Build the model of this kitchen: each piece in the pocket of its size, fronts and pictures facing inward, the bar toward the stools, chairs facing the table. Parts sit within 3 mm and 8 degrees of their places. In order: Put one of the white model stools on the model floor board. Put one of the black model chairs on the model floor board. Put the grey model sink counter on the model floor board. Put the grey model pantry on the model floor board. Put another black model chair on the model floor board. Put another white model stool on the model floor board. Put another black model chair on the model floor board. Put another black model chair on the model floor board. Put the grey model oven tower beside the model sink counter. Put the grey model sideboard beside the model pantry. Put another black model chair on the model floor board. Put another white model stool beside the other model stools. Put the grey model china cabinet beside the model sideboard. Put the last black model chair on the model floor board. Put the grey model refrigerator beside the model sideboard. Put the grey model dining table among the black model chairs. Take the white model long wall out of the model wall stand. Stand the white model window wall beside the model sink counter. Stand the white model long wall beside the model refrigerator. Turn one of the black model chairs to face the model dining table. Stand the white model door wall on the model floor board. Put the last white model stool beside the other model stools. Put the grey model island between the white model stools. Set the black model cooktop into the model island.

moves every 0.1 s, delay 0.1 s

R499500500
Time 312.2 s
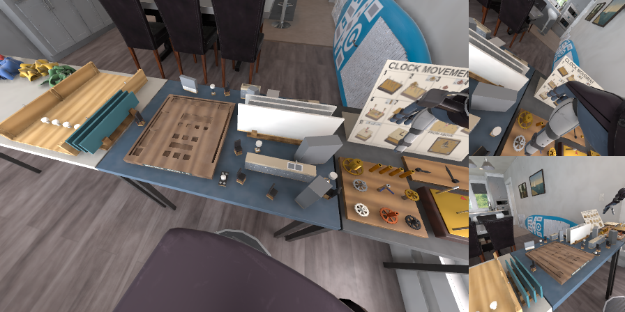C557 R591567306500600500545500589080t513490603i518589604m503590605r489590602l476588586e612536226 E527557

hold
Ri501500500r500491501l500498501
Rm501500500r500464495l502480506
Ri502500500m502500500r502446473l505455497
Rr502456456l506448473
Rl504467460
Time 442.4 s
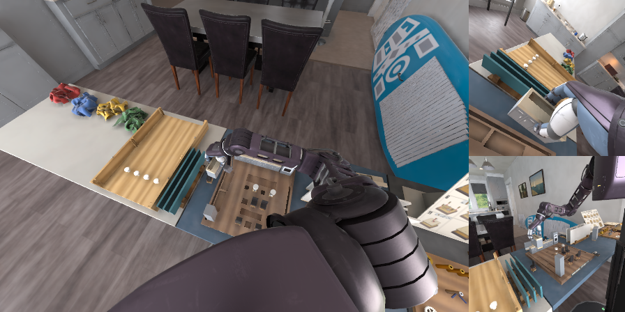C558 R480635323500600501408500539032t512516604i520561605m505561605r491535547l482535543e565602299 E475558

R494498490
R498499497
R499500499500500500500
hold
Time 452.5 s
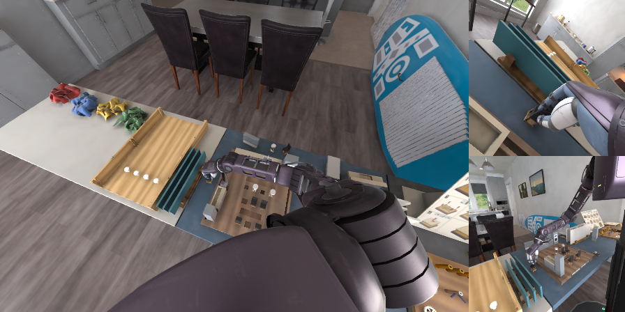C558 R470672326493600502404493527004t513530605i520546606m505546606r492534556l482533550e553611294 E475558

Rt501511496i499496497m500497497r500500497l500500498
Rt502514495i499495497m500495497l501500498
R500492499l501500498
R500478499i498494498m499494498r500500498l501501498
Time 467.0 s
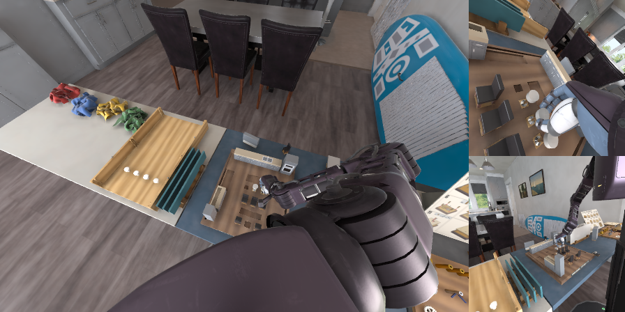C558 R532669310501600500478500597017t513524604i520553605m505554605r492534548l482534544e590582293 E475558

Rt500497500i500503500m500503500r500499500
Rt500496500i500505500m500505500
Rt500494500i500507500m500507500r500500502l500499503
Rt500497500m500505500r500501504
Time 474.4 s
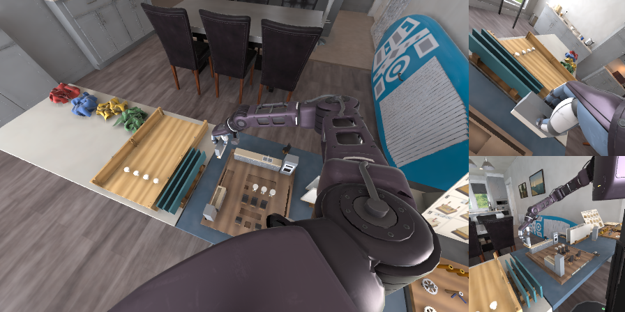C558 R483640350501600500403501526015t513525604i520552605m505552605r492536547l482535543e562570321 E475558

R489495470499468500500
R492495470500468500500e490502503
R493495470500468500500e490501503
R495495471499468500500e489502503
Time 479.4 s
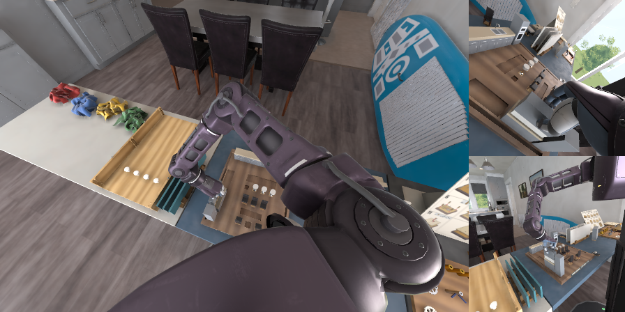C558 R480653301500600498594499467016t512524604i520553605m505553605r492536547l482535543e501563321 E475558

R499500499i500505500m500505500
Rt500497500m500503500
R499497499t500499500m500503500r500499504l500500502
R500484499i500501500r500499503l500499503
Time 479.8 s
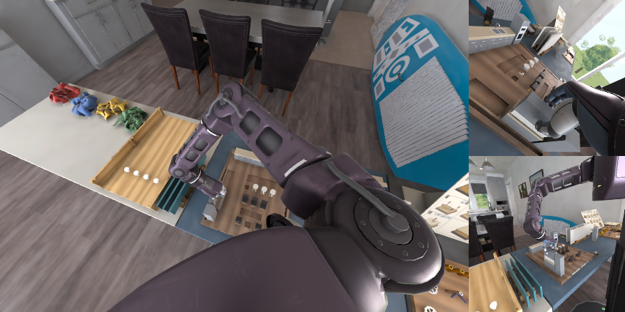C558 R480653301500600498594499467024t512520604i520558605m505557606r492536547l482535543e501563321 E475558

R500469499t501500500i500501500r500498506l501498505e506476506
R500454498r500500503l500499503e508464507
R500446499r500501503l500500503
R500452499r500500502l500500501e506460502
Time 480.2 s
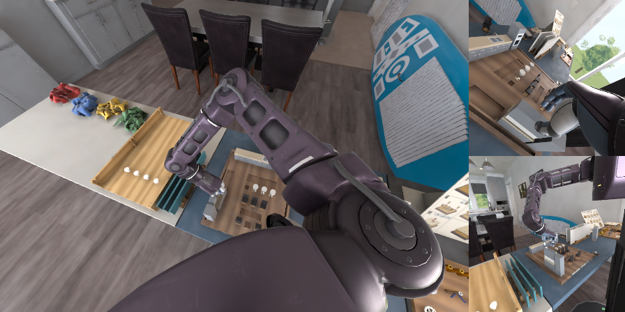C558 R480641301500600498594500467026t512520604i520559605m505559606r492534552l482533547e503554323 E475558

R500465499l500500501e498465497
R499481498l500500501e498478497
Rr500499501e500493499
hold
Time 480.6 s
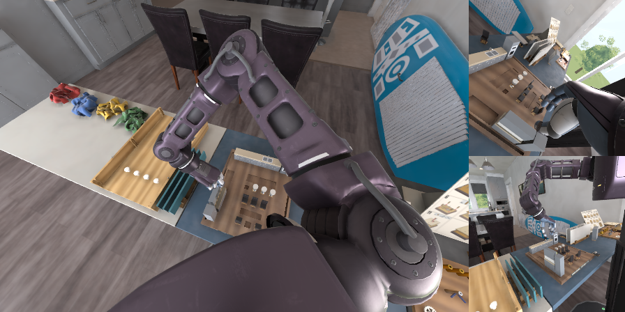C558 R480626301500600498594499467026t513520604i520559605m505559606r492535554l482533549e504540323 E475558

hold
Rr500500501l501499501
R500500499500501500500
R499500501502503500500
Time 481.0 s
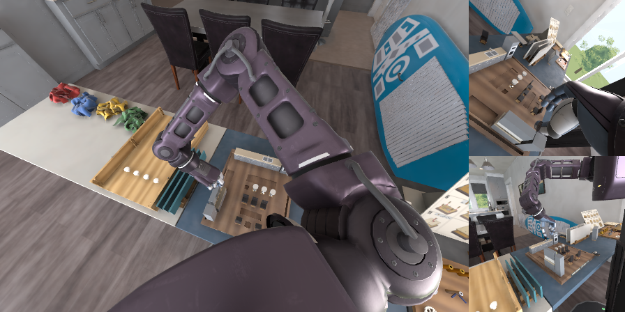C558 R480626301500600498594499467026t513520604i520559605m505559606r492534555l482533550e504539323 E475558

R499501503504505500500
R498502504506508500500e503504502
R498503506507511500500e505507503
R499503508509513500500e508507504
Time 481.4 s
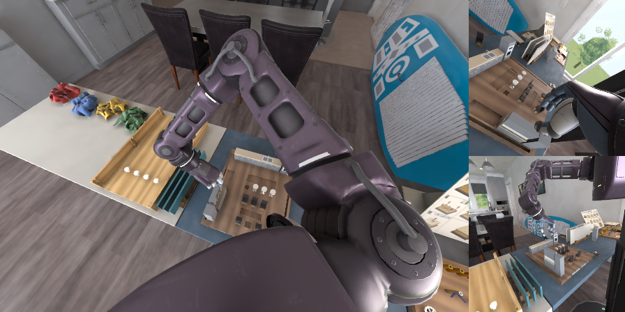C558 R480627303500600504591502458026t513520604i520559605m505559606r492534556l482533550e505540323 E475558

R499503510511516500500e509507504
R499504512513520500500e509509504
R500505513514523500500e510509504
R501505514515525500500e513511505
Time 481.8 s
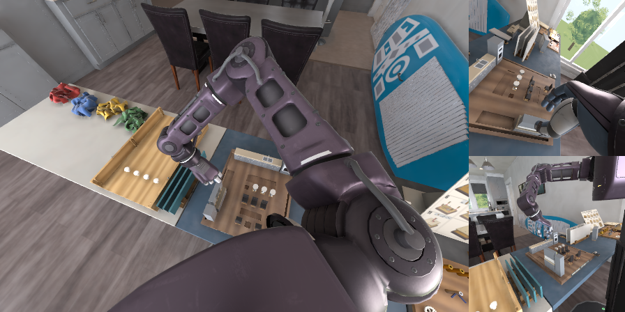C558 R480628308504598520577510437026t513520604i520559605m505559606r492534556l482533550e508544325 E475558

R502506516516528500500e514513505
R504506517517532500500e516513505
R505507518517535499500
R507507518518537499500
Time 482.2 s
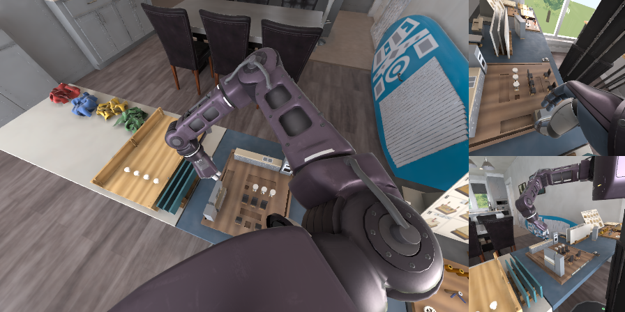C558 R482631316517591538544528414026t513520604i520559605m505559606r492534556l482533550e514549327 E475558

R509508519519540498500
R511508519519543498500
R514509519519545498500
R516510519520548497500
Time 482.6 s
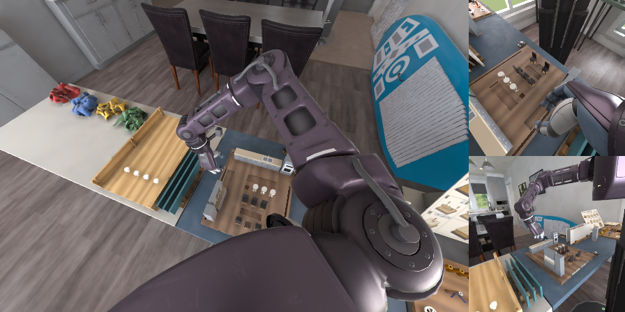C558 R487634325546578543491552415026t513520604i520559605m505559606r492534556l482533550e519550328 E475558

R518512520520549497500
R519513519520551497500
R521513519519552497500e547550497
R523513519520553497500e550552495
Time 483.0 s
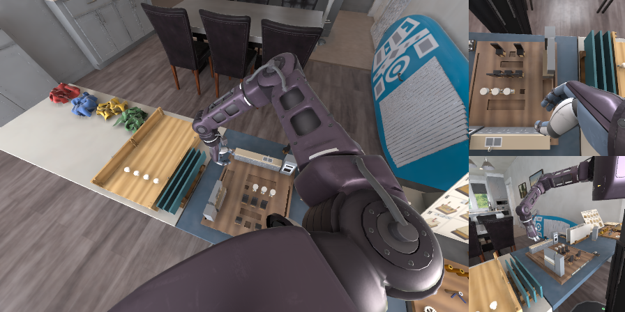C558 R496639333573566519445572458026t513520604i520559605m505559606r492534556l482533550e526552329 E475558

R532514524522557496500e539531494
R529515522521555496500e528515494
R528515521521553496500e524512494
R531514521521552496500e525511493
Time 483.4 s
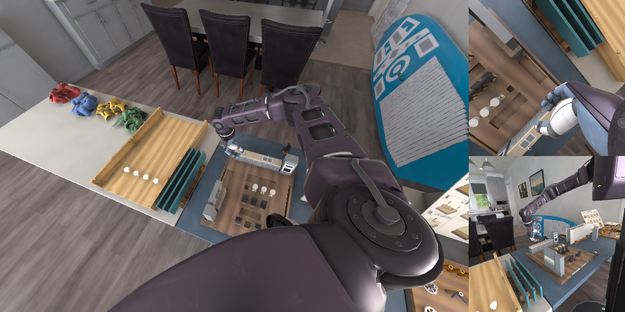C558 R507645341574562476444578529027t513520604i520559605m505559606r492534556l482533550e542567326 E475558

R534513522521551497500e526509492
R537513522522550497500e525508492
R539511522523548497500e525507491
R540509521522546497500
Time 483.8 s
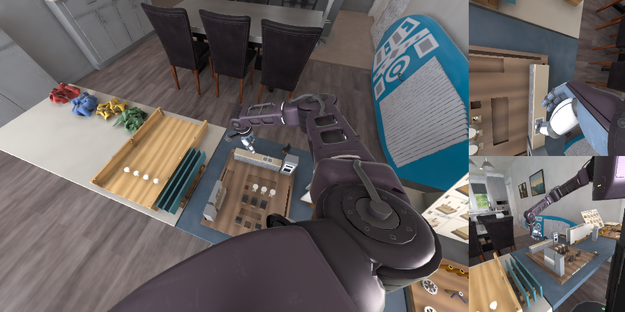C558 R521651350548572449490562578027t513520604i520559605m505559606r492534556l482533550e552571323 E475558

R541507520522544497500
R543506519522541497500
R544504518522539497500
R542501517522536497500
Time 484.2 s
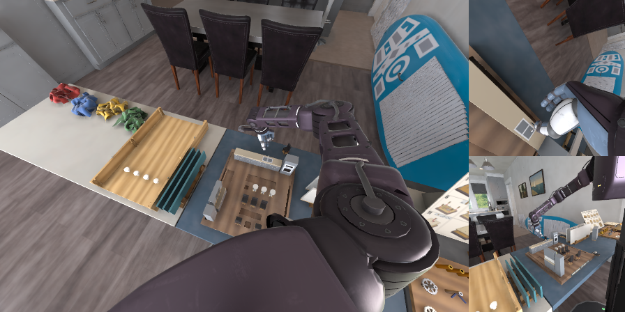C558 R539655359519586453545535582027t513520604i520559605m505559606r492534556l482533550e561574320 E475558

R541500514521532496500
R540498512519529496500
R537496510518526497500
R534496508517523497500
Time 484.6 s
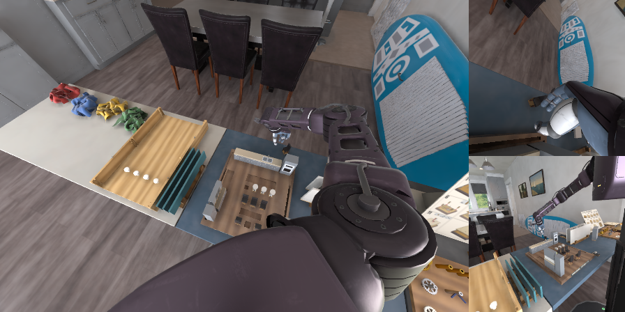C558 R556655366506597475580510559027t513520604i520559605m505559606r492534556l482533550e568574316 E475558

R530496506515519497500
R526495505513516498500
R522495504511513498500
R517496502509510498500
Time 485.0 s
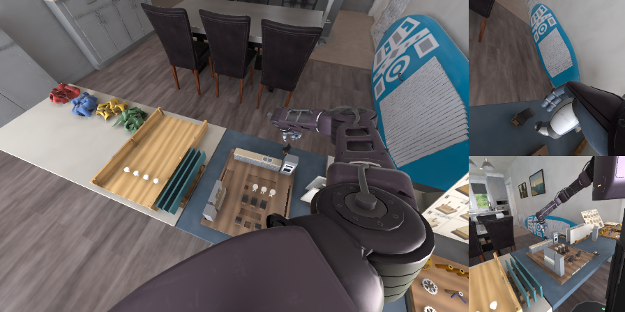C558 R568654370505600494594497535027t513520604i520559605m505559606r492534556l482533550e572574314 E475558

R512497501506507499500
R507497500504505499500
hold
hold
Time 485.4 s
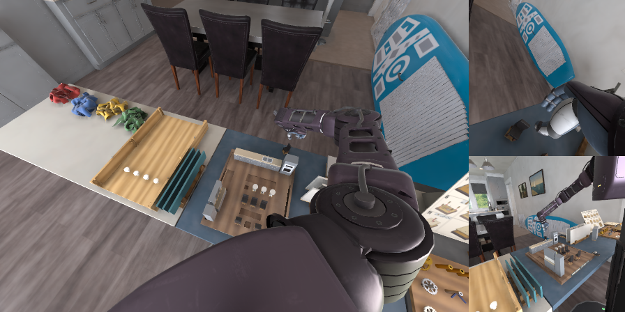C558 R573653371507600502596493525027t513520604i520559605m505559606r492534556l482533550e574574313 E475558

hold
R498513500m500499500
R498526500500499501500t500505500i500497500m500497499r500500499l500500499
R498535500t500504500i500496500m500496500r499500500l500501500
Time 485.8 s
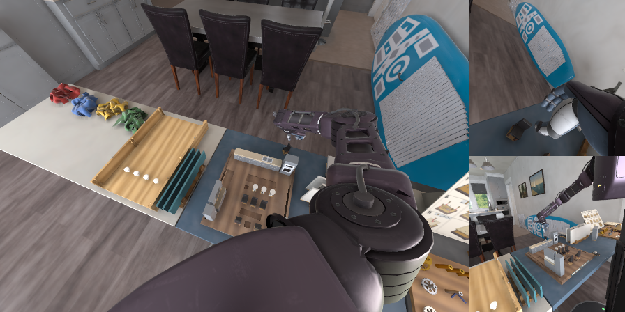C558 R573657371506600502596493526026t513520604i520559605m505559606r492534556l482533550e573575313 E475558

R499537499t500504499i500498499m500497499r500500499
R499531499t501510497i500495498m500494498r500500498l500500498
R499521499t500502500i500499500m500499500r501500500l500499500
R499510498t500507499i500496500m500497499r500500499l500500499
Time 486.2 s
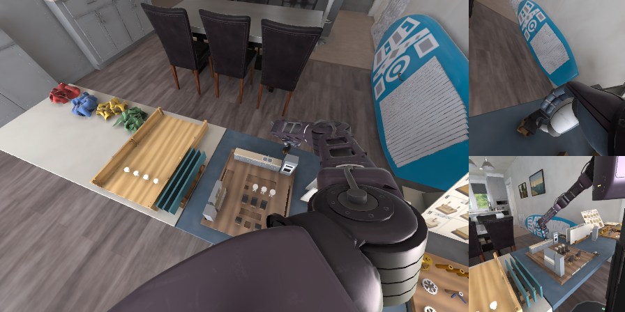C558 R573671371506600501596494526013t513528603i520554604m505553604r492534554l482533549e564585313 E475558

Rt501510497i499494499m500495498r500500498l500500498
R500499499t500498500i500501500m501500500r500500501l500500501
Rt499492502i500503501m500503502r500500502
Rt499489503i501504501m500505502r500500502l500500501
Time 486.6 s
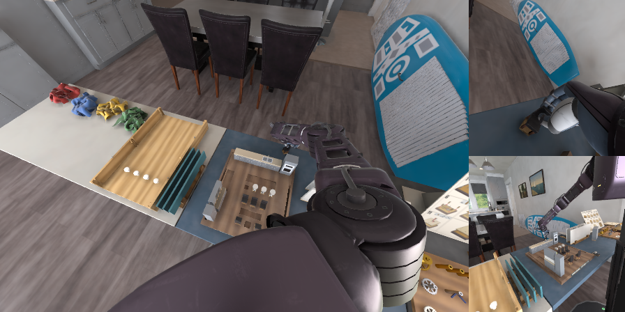C558 R573672371506600502596494526007t513532602i519552604m505551604r492534554l482533549e562587313 E475558

Rt499499502i501498501m500497501l500500501
R500499499t500504500i500496500
Rt500506500
Rt500506500i500495500m500495500
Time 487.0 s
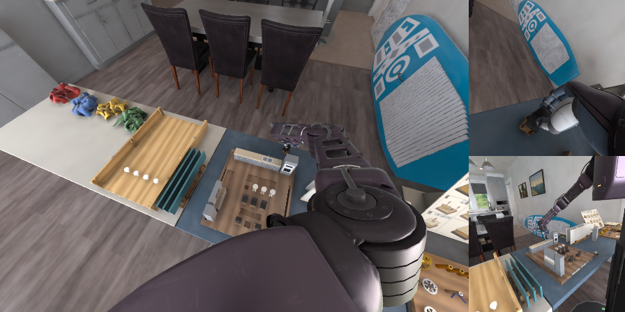C558 R573672371506600502596494526011t512528604i520551605m505550605r492534555l482533550e562587313 E475558

Ri500496500m500495500
Rt500504500i500495500m500495500
Rt500500499i500494500m500499500
Rt501505498i499498499m500498498
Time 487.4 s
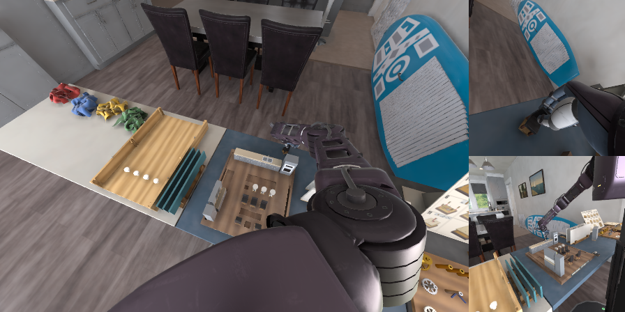C558 R573672371506600502596494526003t512531605i520547606m505547606r492534555l482533550e562587313 E475558

Rt501510496i499497498m500496497r500500498l501501498
Rt502516495i499497498m499494497
R499497499t502514495i499496498r500500497
R499484499i499495498l500500498
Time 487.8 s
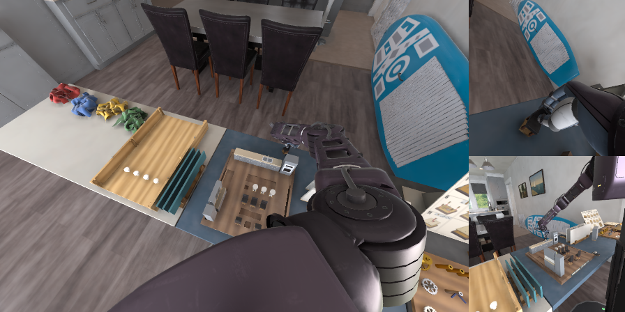C558 R573672371506600502596494526001t513533604i520547605m505547605r492534554l482533549e562587313 E475558

R499470499500499500500t501512496i499494498m500493497r500500498l500500498
R498457498500497500500r500500498
R496449498500495500500t501511496r500500498l500500498
R494451497500492500500
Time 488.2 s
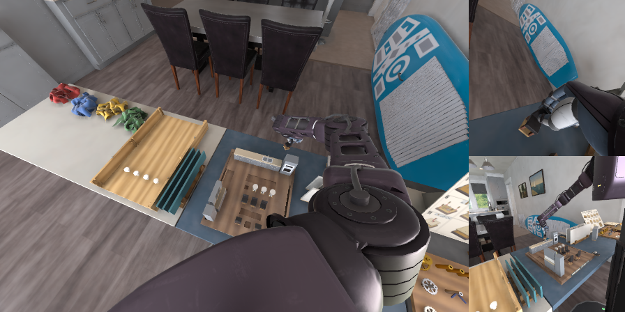C558 R572658371506600502595494529001t513533604i520547605m506546605r492534551l482533547e570580312 E475558

R491458496499489500500t501512496r500500498l500500498e523473493
R488466496499485500500
R486475495500482500500
R483484493500478500500r500501498l500501499
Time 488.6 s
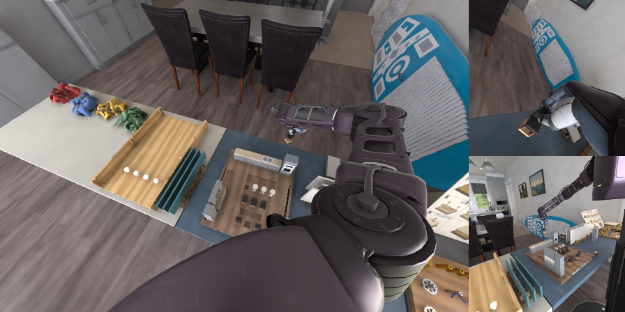C558 R568642370506600503588494546001t513532604i520547605m506546605r492534549l482534545e581568310 E475558

R479491491500474500500
R475497488500470500500
R472499486500468500500
R471500485500468500500r499501499l500501499
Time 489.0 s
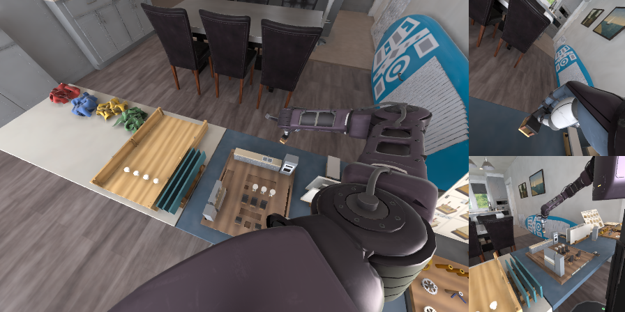C558 R559639366504600505563493577001t513533604i520547605m506546605r492534548l482534544e586565306 E475558

R471500483499468501500
R471500482499468501500
R471500480500468500500
R471500478500469500500
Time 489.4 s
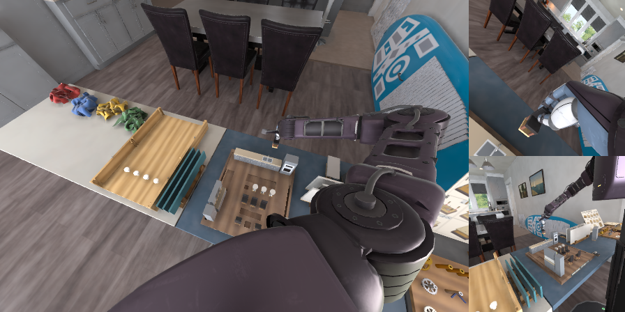C558 R547639359501600506521494598001t513533604i520547605m506546605r491535547l482535543e591563302 E475558

R471500476500469501500
R472500475500468501500
R472500473500467500500
R473501471500468500500
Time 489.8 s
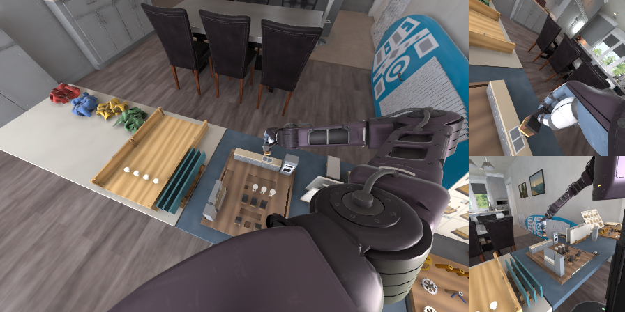C558 R535639349499600506474494596001t513533604i520547605m506546605r491535547l482535543e593562299 E475558

R475501470499468500500
R476500469499468500500e502495499
R477500468500468501500e500495501
R479500466500468501500
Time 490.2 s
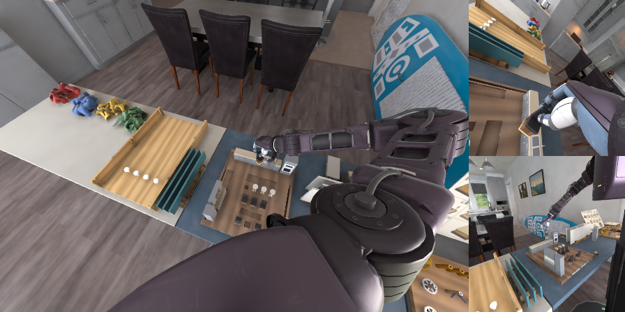C558 R524639336496600505432494574001t513533604i520547605m506546605r491535547l482535543e595561297 E475558

R480500465499469500500
R482500464499469500500
R483500464500468500500
R485501463500468500500
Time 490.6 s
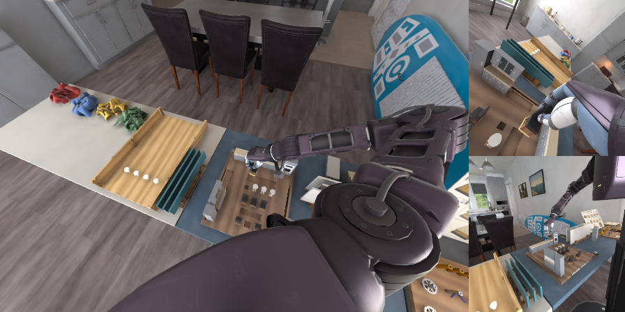C558 R516639321494600502407494535001t513533604i520547605m506546605r491535547l482535543e594559299 E475558

R487501463499468500500
R489501463499468499500e490499512
R491501463500468499500e492505508
R493501462499467500500
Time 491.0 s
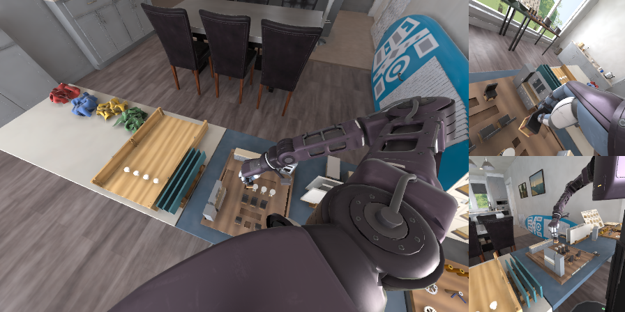C558 R512639305494600500401495489001t513533604i520547605m506546605r491535547l482535543e591558303 E475558

R495500463499467500500
R496500464500467500500
R498500466500468499500
R500501467499468499500
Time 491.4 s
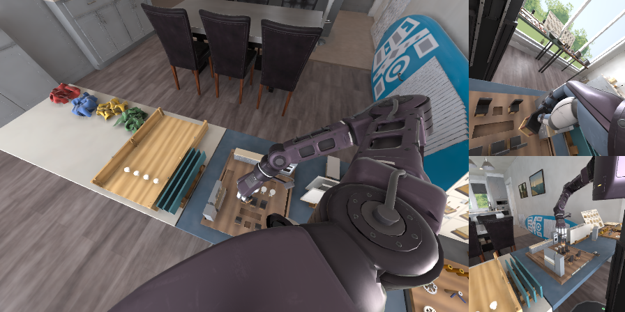C558 R510640290495600497417494444001t513533604i520547605m506546605r491535547l482535543e586561307 E475558

R501502468499468500500e482512512
R502507472500470500500
R503513475500473500500
R502521481500478499500
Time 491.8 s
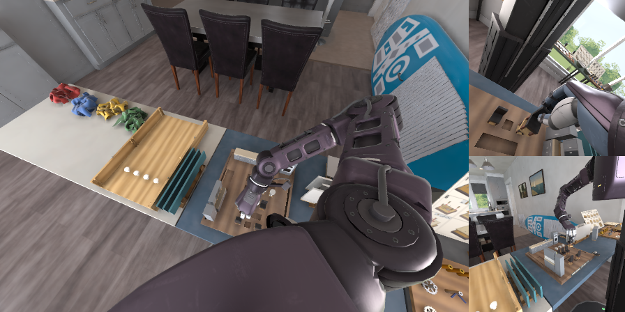C558 R511642277497600495450494413001t513533604i520547605m506546605r491535547l482535543e578565313 E475558

R502529486500483499500
R501538491500490500500
R500542496500495500500
R500535498
